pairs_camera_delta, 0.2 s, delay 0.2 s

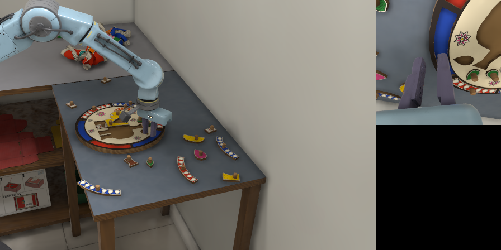R -128 17 1413, -7 85 53, -86 -32 40, 18. Base. Camera 831, 6 -85 -53

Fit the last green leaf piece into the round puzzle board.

position x=+9 y=+48 z=-62 rotation rx=-0.6 ry=+6.8 rz=+3.8 | base forward=+0 left=+0 turn_left=+0.0
